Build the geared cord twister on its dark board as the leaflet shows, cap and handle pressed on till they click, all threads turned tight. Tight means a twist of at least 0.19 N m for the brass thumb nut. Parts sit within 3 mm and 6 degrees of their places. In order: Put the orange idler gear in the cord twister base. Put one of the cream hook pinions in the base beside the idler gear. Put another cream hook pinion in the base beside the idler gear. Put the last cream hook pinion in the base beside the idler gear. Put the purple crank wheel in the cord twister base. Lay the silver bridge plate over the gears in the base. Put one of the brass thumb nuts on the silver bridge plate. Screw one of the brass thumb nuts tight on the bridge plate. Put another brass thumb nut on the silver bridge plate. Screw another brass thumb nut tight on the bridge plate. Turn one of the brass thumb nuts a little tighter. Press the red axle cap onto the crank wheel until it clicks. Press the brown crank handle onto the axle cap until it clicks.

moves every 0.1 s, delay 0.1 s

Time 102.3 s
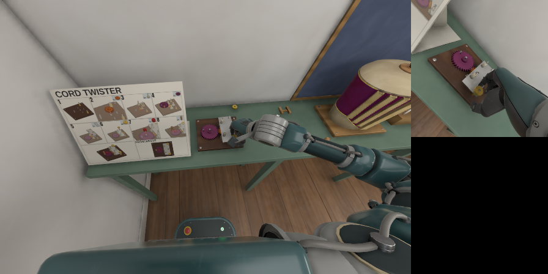C558 R533627330501600500465500594025t515521625i514577626m507543574r490540566l478539559e614576267

R517499489i500495499
R515499481i501492499
R505500475i502488499
R488500479i502488499
R477500489i502491499
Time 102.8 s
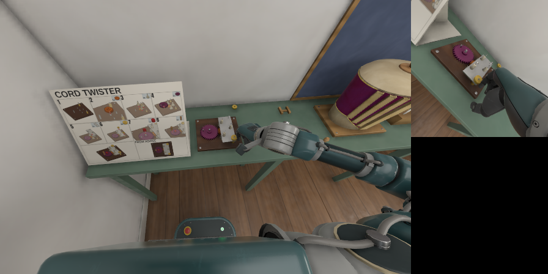C558 R538627323501600500466500594023t515520625i515573625m507543574r490540566l478539559e618570261

R477500506i500500501
R484500517i500503501
R497500520i500504501
R510499517i499505501
R521499507i499505500
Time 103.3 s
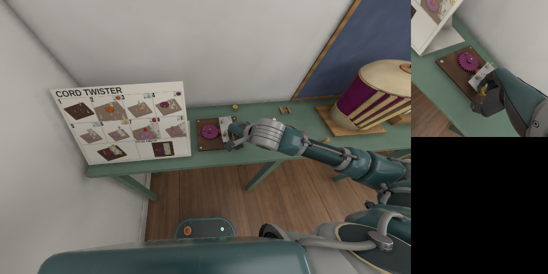C558 R532627328501600500465500594022t515521625i517573626m507543574r490540566l478539559e614577268

R527500496i498502500
R519500481i498496499
R505500473i500491499
R487500477i501491499
R477500489
